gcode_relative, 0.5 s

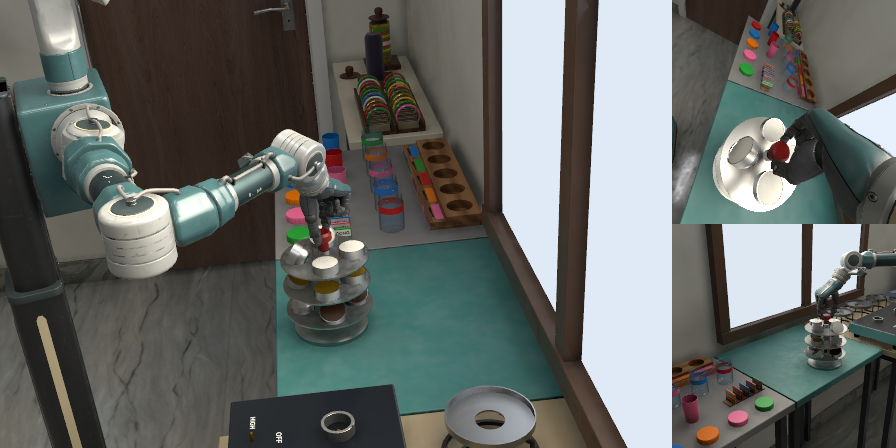R 420 -263 1002, 0 -1 -100, 63 78 -1, 16, tips 16 25 124, 16 68 125, 7 44 64, -10 41 57, -22 41 52. Base. Camera 23 -1631 1745, 26 85 -46, 94 -34 -9

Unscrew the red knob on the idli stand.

G91 G1 X0.3 Y1.0 Z0.1 A0.2 B0.4 C56.4 S1.9
M100 (middle) 0.0 0.8 -0.9
M100 (little) -0.4 1.0 -0.8
M100 (base) -0.1 -0.1 0.0
